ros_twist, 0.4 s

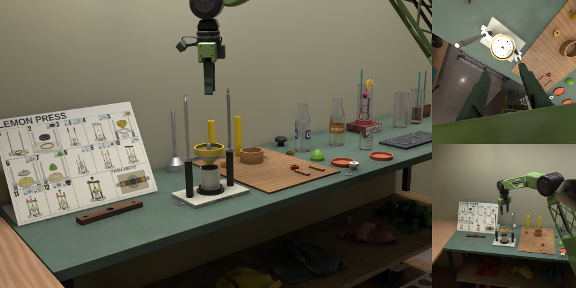R 850 258 306, 0 0 -100, 33 -95 0, 53. Base. Camera 239 1569 536, 40 -88 -25, -91 -41 -3

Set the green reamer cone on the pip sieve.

twist: {linear: {x: -0.121, y: -0.120, z: 0.066}, angular: {x: 0.00, y: 0.00, z: 0.00}}
gripper: {position: 0.061}
cmd_vel: {linear: {x: 0.000, y: 0.000}, angular: {z: 0.000}}
